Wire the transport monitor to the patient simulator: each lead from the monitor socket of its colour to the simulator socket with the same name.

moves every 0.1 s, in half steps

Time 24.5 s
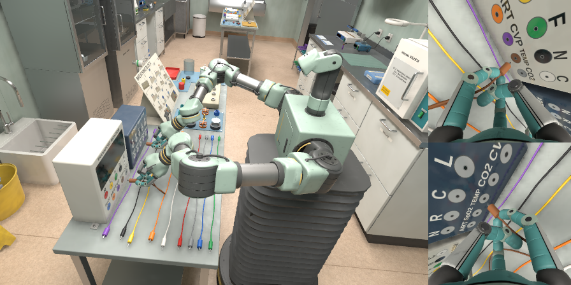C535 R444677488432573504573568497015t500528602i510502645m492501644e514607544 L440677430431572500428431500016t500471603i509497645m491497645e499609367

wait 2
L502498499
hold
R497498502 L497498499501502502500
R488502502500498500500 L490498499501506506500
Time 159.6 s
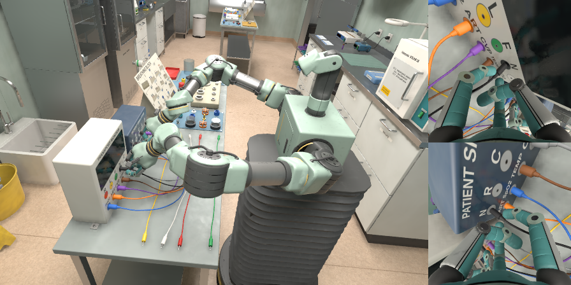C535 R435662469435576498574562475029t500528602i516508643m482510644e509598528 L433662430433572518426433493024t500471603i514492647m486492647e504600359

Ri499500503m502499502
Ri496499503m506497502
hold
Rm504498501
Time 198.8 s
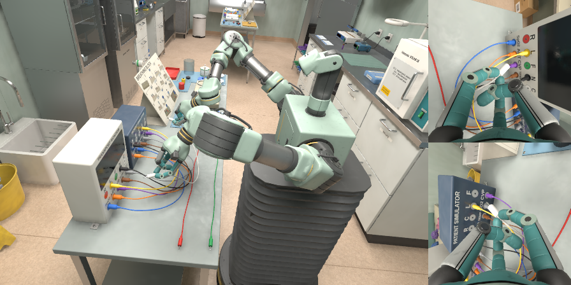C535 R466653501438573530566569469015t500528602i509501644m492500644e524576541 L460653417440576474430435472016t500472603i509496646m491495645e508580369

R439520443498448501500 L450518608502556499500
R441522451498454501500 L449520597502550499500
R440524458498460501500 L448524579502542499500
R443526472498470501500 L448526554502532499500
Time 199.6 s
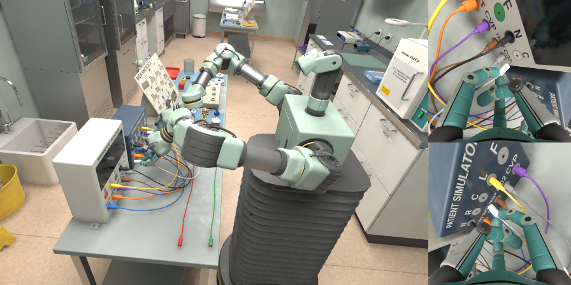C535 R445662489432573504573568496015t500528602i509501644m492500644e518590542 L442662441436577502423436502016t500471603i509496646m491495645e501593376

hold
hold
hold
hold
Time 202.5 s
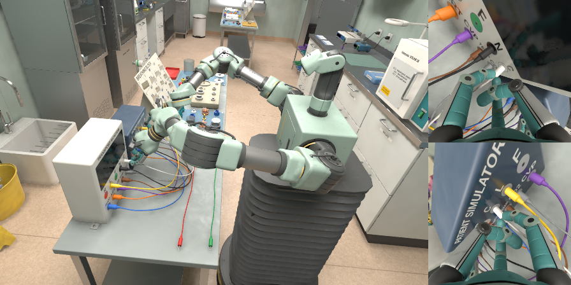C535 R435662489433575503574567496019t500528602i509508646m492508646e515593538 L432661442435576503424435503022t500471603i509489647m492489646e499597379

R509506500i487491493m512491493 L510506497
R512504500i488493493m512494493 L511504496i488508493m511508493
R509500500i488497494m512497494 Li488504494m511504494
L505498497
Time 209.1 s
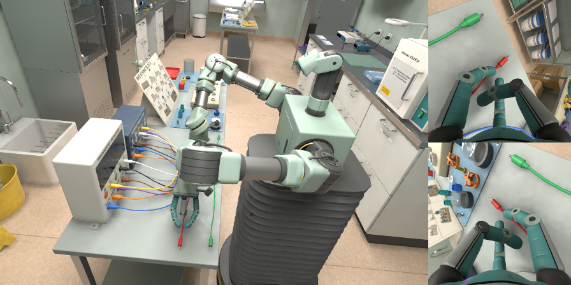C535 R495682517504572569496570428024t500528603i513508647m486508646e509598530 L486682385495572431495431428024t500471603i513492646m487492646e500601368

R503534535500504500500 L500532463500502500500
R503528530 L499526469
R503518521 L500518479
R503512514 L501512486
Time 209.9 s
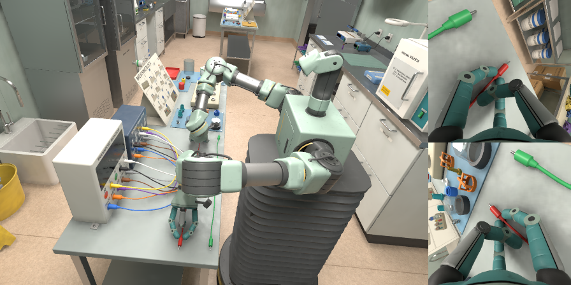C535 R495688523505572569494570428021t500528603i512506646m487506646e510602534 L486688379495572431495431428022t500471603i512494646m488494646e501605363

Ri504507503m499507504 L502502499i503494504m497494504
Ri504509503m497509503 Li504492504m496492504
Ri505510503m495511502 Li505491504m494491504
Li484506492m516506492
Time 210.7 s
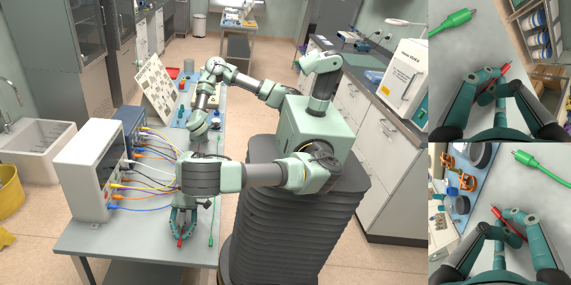C535 R495688523505572570494570429021t500528603i513506646m488506646e510602534 L486689379495572431494431428015t500472603i508499645m491498645e501606363

Ri503505502m495505502 Li487500494
Ri503508503m494507504
Ri504510503m494508505
hold
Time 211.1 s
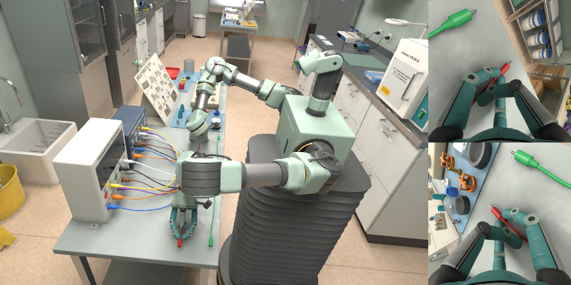C535 R495688523505572569494570428022t500528602i513506646m487507646e510602534 L486689379495572431494431428015t500471603i508498645m491497645e501606363

Ri501502501m500501501
Ri501502501m500502501
Ri502503501m499503501
Ri502505502m498505502
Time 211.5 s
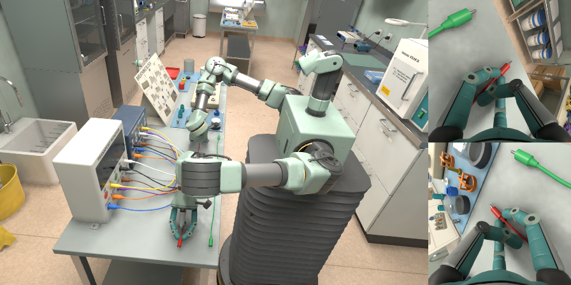C535 R495688523505572569495570428022t500528602i513506646m488506646e510602534 L486689379495572431494431428015t500471603i508498645m491497645e501606363

Ri502507503m497507503
Ri482493491m517493491
Ri481493490m519492490
Ri484494492m516493492
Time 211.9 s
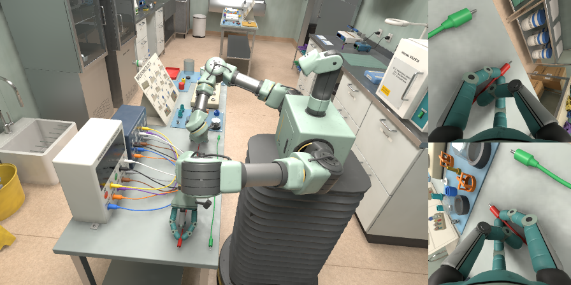C535 R495689523505572569495570428015t500528603i509503644m491502644e510603534 L486689379495572431494431428015t500471603i508498645m491497645e501606363

Ri487498494m514498494
Rm513500494
hold
hold
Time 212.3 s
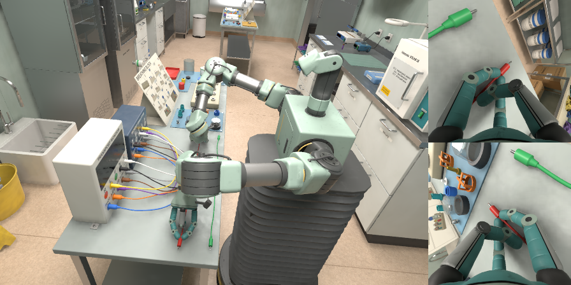C535 R495689523505572569495570428015t500528602i509503645m491503645e510603534 L486689379495572431494431428015t500471603i508498645m491497645e501606363

hold
hold
hold
hold
hold
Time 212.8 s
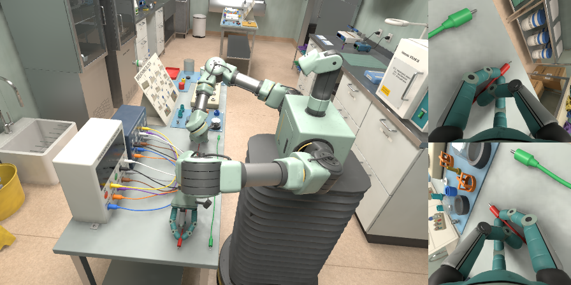C535 R495689523505572569495570428015t500528602i509503645m491503645e510603534 L486689379495572431494431428015t500471603i508498645m491497645e501606363

hold
hold
R503498501
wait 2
R520482498 L519480501
R538464495 L539464501
R568444490 L570444502
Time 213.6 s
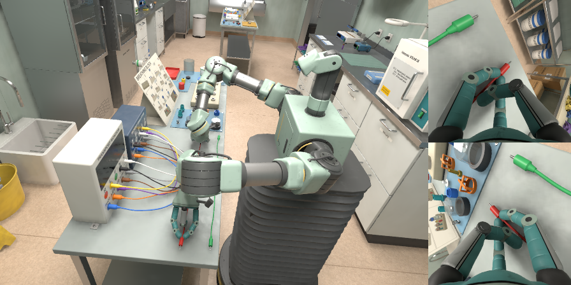C535 R497687523505572569495569428015t500528603i509503645m492503645e511601535 L488686379495572431494431428015t500471603i508498645m491497645e502604362

R586432487 L587434504
R572408485500498500500 L573408508500502500500
R536384487500494500500 L538384511500506500500
R479376487500484500500 L481378515500514500500
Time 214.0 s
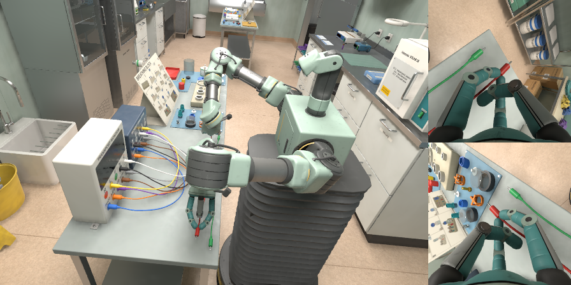C535 R509672520503572569496569428015t500528602i509503645m492503645e515590537 L500672380493572431494431428015t500471603i508498645m491497645e505594360

R438388486502476499500 L439388518499524498500
R407410481501462497500 L409412521499536498500
R397432475499452498500 L401432518500546500500
R407456464499444498500 L410456515500554500500
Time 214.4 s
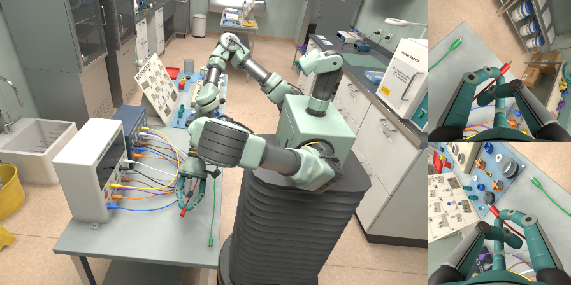C535 R495655517491572568511569428015t500528602i509503645m492503645e521576533 L487655384481572434480431430015t500471603i508498645m491497645e511579362

R425474459500440500500 L427474513500560500500
R438486454500438500500 L441486510500562500500
R443492454497436499500 L446494509501562502500
R443494454497436499500 L447494507501560502500
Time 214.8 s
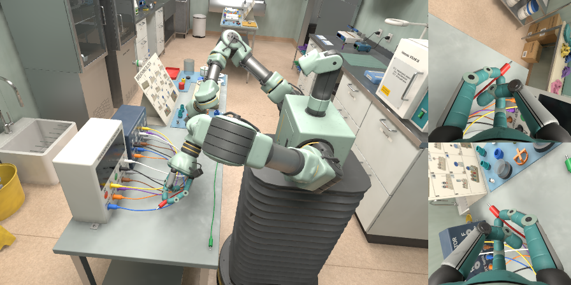C535 R481652510467573560537568437015t500528603i509503645m492503645e522573531 L474652386459573445456431442015t500472603i508498645m491497645e514576358

R443496454497438499500 L445496508500560500500
R443498451499438498500 L446496509500560500500
R442502445497438499500e496514509 L448500513502560499500
R442506436497438499500 L448506517503560501500
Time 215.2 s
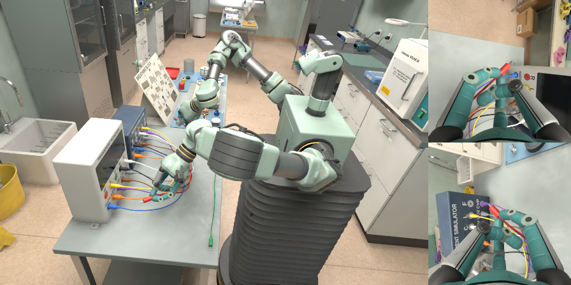C535 R470652500448574543558567455015t500528602i509503645m492503645e522574533 L463652388443573463438432462015t500471603i508498645m491497645e517579349

R442512429497438499500 L448512522502560499500e511534453
R445516425497440499500 L449516524500558500500
R444518428497442499500 L452518524500556500500
R444520435497448499500 L451520523501550502500
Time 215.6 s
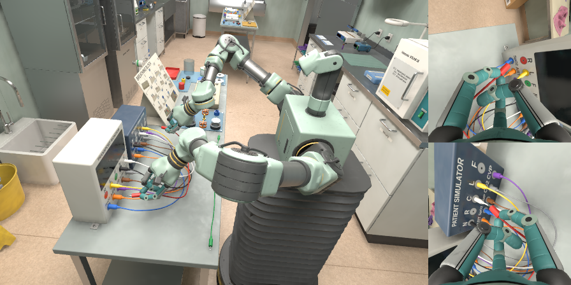C535 R459655487437575521572566478015t500528603i509503645m492503645e519579533 L453655393434574485428432486015t500471603i508498645m491497645e519585342

R442522445498454501500 L447522520503544501500
R444526460498464501500 L445526517503534501500
R446528477498474501500 L447528511500524500500
R453526489500484500500 L456526508500514500500
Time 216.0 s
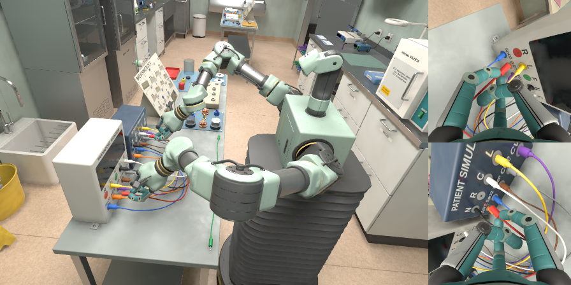C535 R448660478434575505575566495015t500528602i509503645m492503645e515587534 L444660396433574502426433502015t500471603i508498645m491497645e518592338

R464520497500492500500 L466518505500508500500
R481510499500496500500 L482508505
R494502501 L494502501501502502500
hold
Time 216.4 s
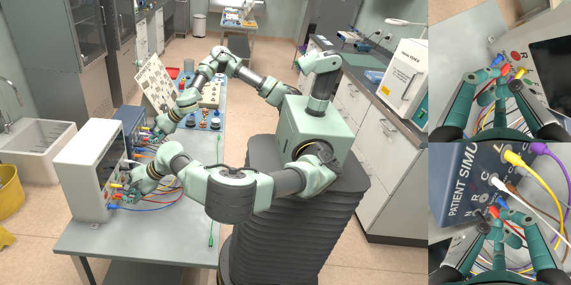C535 R443663478434576503575566498015t500528602i509503645m492503645e513590533 L439663397433574504426433504015t500471603i508498645m491497645e516595339

hold
hold
R494500501498502501500 L492498502498500497500e491494516
R487502501498506501500 L483500502499500494500e486494524
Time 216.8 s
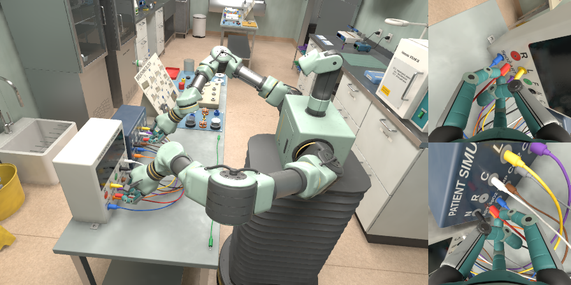C535 R443663478434575503575566498015t500528603i509503645m492503645e513590533 L439663397433574504426433504015t500472603i508498645m491497645e516595339

R482502501 L479498503
R483500502 L482498501
R485496502 L485496502
R485496502 L485496502
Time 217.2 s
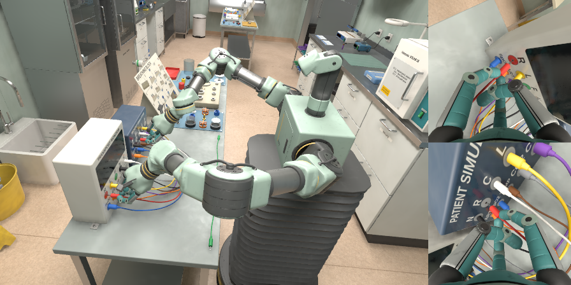C535 R440663478434575504575566495015t500528602i509503645m492503645e512592532 L435663397435576504425434505015t500471603i508498645m491497645e514595342

R489496501
hold
L499496503
hold
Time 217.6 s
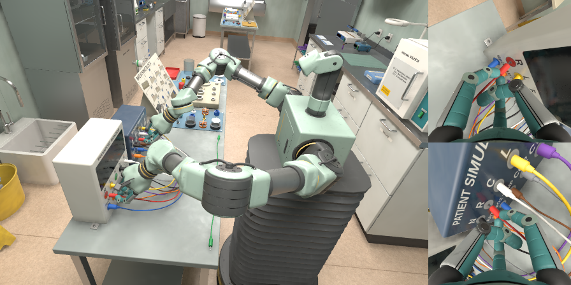C535 R438663478434575504575566496015t500528603i509503645m492503645e512592532 L434663397435576504425434505015t500471603i508497645m491497645e514595343

hold
hold
R492498502e495502491 L491498500
R483498502e494502490 L483498498
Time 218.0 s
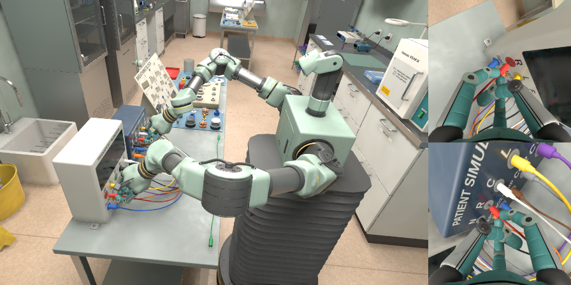C535 R438663478434575504575566495016t500528602i509503645m491504645e512592531 L433663397435576504424435505016t500471603i508496645m491496646e514595343

R477494504 L475496500
R474494503 L473492501
R472490504 L471490502
R468492504 L467488502
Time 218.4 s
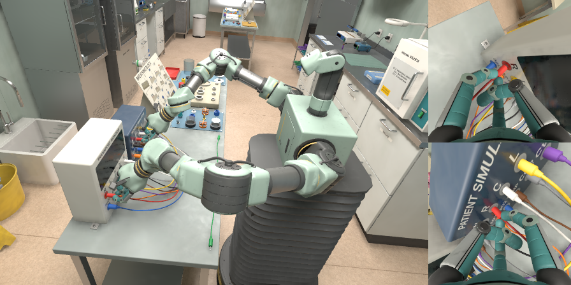C535 R435662478435576504575566496018t500528602i509507646m491507646e511592530 L430662397435576504424435505019t500471603i508492646m491491646e512595344

R474490503 L471490502
R481492503 L480492502
R493498504 L493498499
R502504503i487490492 L502504499
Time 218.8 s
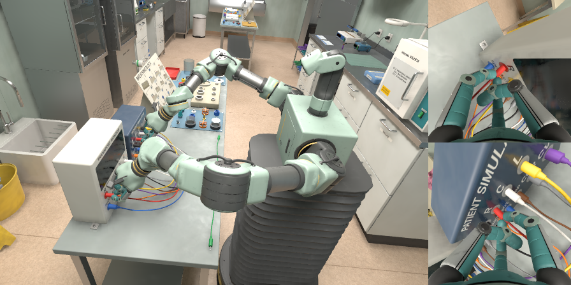C535 R434662478435576504576565496021t500528603i509510646m491510646e511593529 L429661398435576504424435505021t500472603i508490646m491489646e512595346

R508506502m513491492 L508506498
R513504502m513493493 L511504499i487507493m514508493
Ri488495494m513496494 L509502500
R506500503 L506500499498498501500
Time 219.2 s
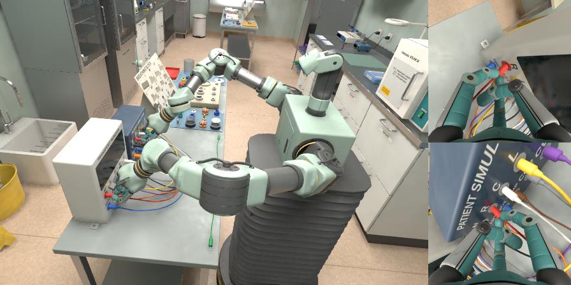C535 R435663478434575504575566496016t500528602i508505645m491505645e511592530 L430662398435576504424435505016t500471603i508495645m491495646e512595344

hold
hold
hold
Li505497499m496498500
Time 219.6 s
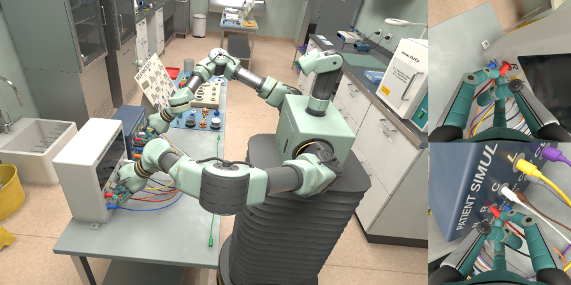C535 R435663478434575504575566496016t500528603i508504645m491505646e511592531 L431662397435576503425435505016t500471603i507495645m491495646e513595344

Li513492499m493496500
Li513492498m491494499
Li510494500m492494500
Li500500502m499499501
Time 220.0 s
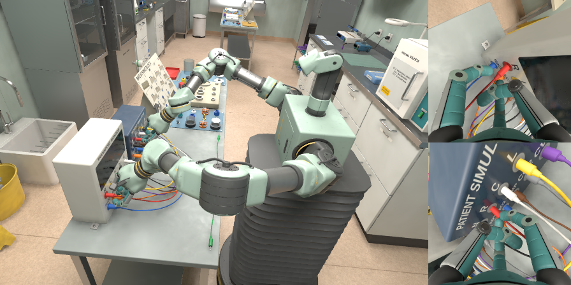C535 R436663478434575504575566495015t500528602i508504645m491505645e512592531 L431663397435576503425435504032t500471603i520488644m482490646e513595344

Li495503503m503502501
Li494504502m505503501
hold
Lm502501500
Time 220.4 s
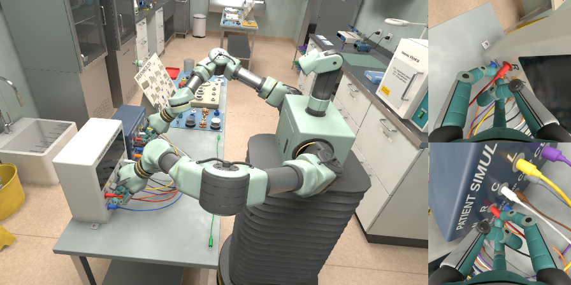C535 R436663478434575504575566496015t500528602i508504645m492505645e512592531 L431663397435576503425435504025t500471603i514492646m486492647e513595344

hold
hold
hold
hold
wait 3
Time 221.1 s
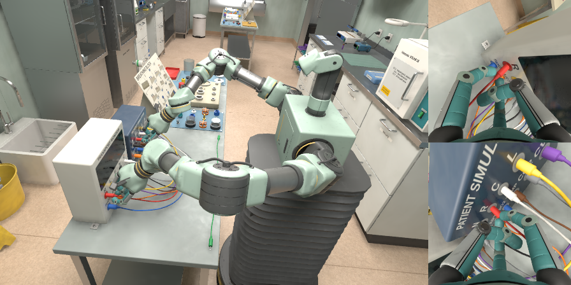C535 R436663478434575504575566496015t500528602i508504645m492505645e512592531 L431663397435576503425435504024t500471603i514492646m486492647e513595344

hold
L504496503
hold
hold
hold
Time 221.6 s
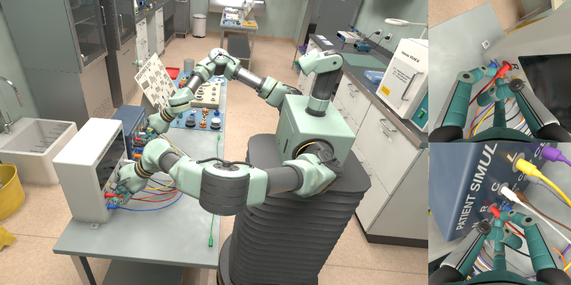C535 R436663478434575504575566496015t500528603i508504645m492505645e512592531 L431662397435576503425435504024t500471603i514492646m486492647e513595344

hold
Ri510506499m492504500
Ri513507498m488507499
Ri513507498m487508498
Ri506503501m493504500
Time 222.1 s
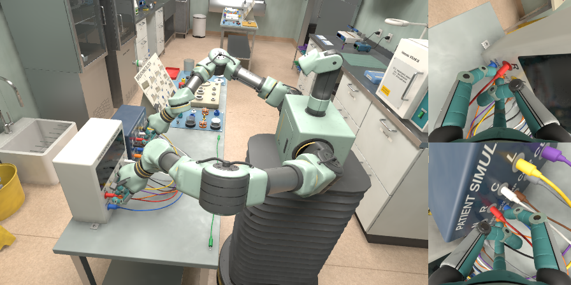C535 R435663479434575504575566496030t500528602i518510643m483510644e511592531 L431663397435576503425435505024t500471603i514492646m486492647e513595344

Ri498499503m502499502
Ri495497503m506497502 L503498501
Ri494497502m506497502
hold
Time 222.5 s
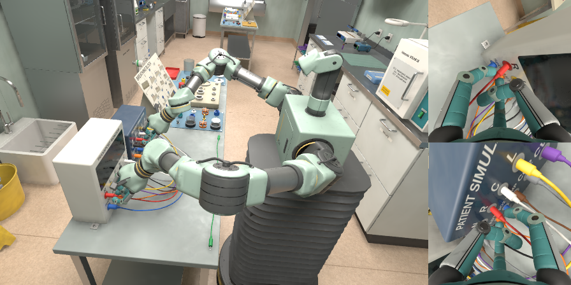C535 R436663479434575504575566496027t500528602i516508646m485509646e512592531 L431663397435576503425435505024t500471603i514492646m486492647e513595344

hold
hold
hold
R523482504501506502500 L523482501500496500500
R548468508501512502500 L547466499500488500500
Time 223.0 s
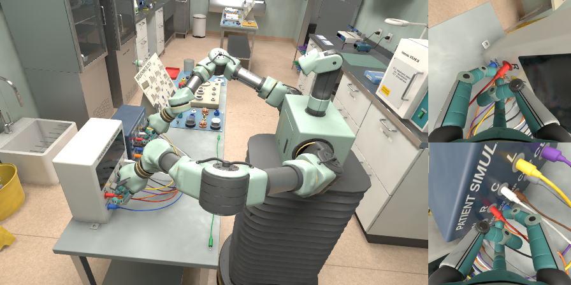C535 R436663479434575504575566495024t500528603i513507646m486508647e512592531 L431662397435576503424435504024t500471603i514492646m486492647e513595344

R581452519501526502500 L578452496500476500500
R603450530500538500500e529438498 L601450492498462501500e522442506
R614458540500552500500e526436485 L612458493498450501500e514438524
R616472548501560502500e522442474 L615470493498440501500e504438544
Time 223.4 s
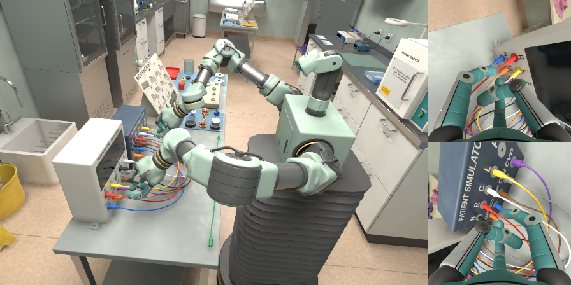C535 R452655483436575517572567480024t500528602i513507646m486508647e517581531 L447655395435575490426434490024t500472603i514492646m486492647e517586343

R614486553503566501500 L611484494498436501500e494448556
R611492555503570501500 L607492491498434501500
R611498555502570499500 L607498491497432502500
R612502557503570501500 L609502490497432502500
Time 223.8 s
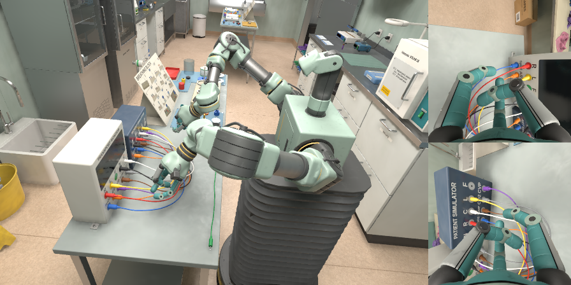C535 R471653493447574542558568455024t500528603i513507646m486508647e519574527 L465653393442574466436433463024t500471603i514492646m486492647e517577353

R615512560503570501500 L612512491498432501500
R616522561503570501500 L611520489498432501500
R615532562502570499500 L608532488497432499500
R610540563502570499500 L603540489497434499500
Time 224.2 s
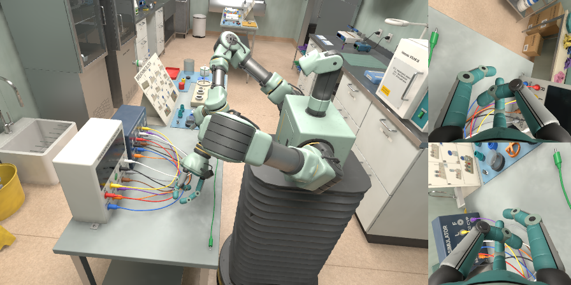C535 R492656504468573560534569436024t500529602i513507646m486508647e519574526 L485656390460573445457432441024t500471603i514492646m486492647e513576363

R603550562500568500500 L599550489498436501500
R594560558501564502500 L592558488498438501500
R581570547503556501500 L579570490498446501500
R567576534502546499500 L567576493500454500500
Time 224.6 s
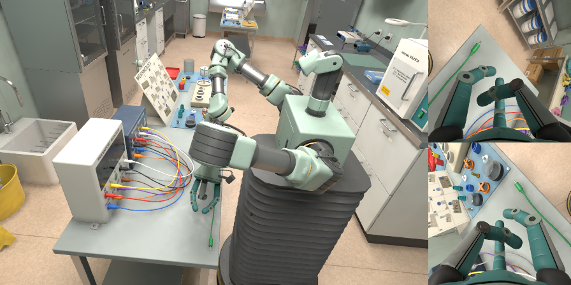C535 R509666514493572569507569428024t500528603i513507646m486508647e515585532 L502666388482572433481431430024t500471603i514492646m486492647e505587367

R550576520502534499500 L552576494500466500500
R538568511500526500500 L541568496500474500500
R526554506500518500500 L530554497500482500500
R520540503500512500500 L521540497500488500500
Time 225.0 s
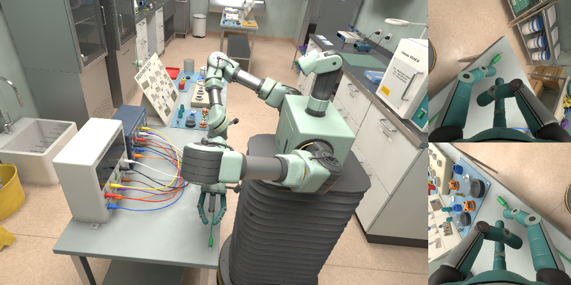C535 R517679517506572569494570428024t500529602i513507646m486508647e511598535 L510678387495572431494430428024t500471603i514492646m486492647e500601368

R512522500500506500500 L513522499
hold
R502500499 L503500501
hold
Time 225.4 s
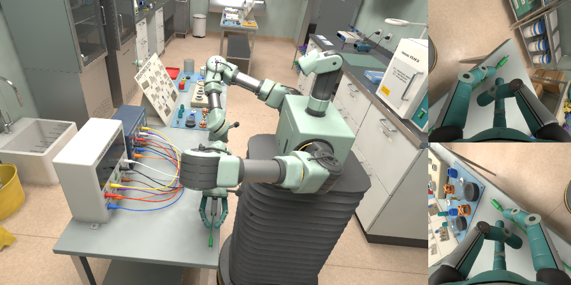C535 R518682517508572569492570429024t500528602i513507646m486508647e510601535 L511682387497572431496431428024t500472603i514492646m486492647e500604368

hold
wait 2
L501498497
hold
hold
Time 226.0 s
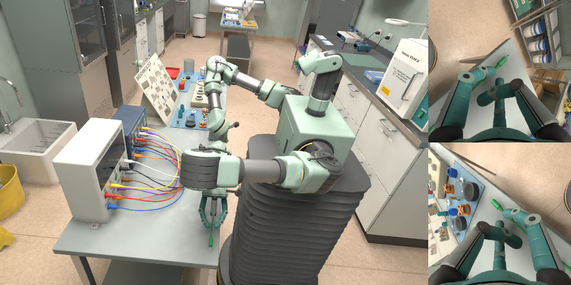C535 R518682517508572569492570429024t500528603i513507646m486508647e511601535 L511682386496572431496431428024t500471603i514492646m486492647e500604368

hold
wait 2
R505510513 L501512486
R506524527e506528531 L502526471
R507530533 L503534464
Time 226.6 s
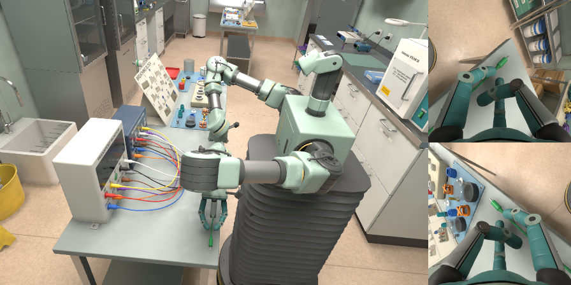C535 R519684519508572569492570429024t500528603i513507646m486508647e511603537 L511684384496572431496431428024t500471603i514492646m486492647e500606366

R505526529 L501528470
R504518520 L500520479
R503512514 L501512486
L502506492
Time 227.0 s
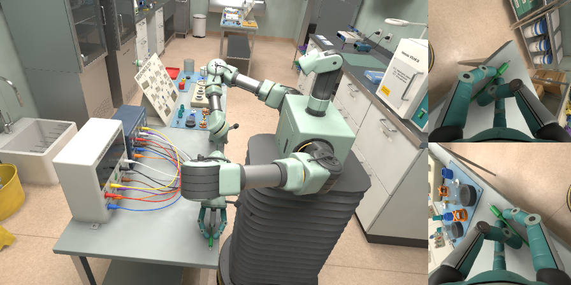C535 R519688523508572569492570429022t500528602i513507646m487506646e512607541 L511688380497572431496431428023t500471603i513493646m487494646e501608363

Ri501502501 Li500499502m499498501
R503502501i501503502m499504501 Li501497503m499496501
Ri502505503m498506502 Li502495504m498493502
Ri503507503m498507502 Li503493503m497491502
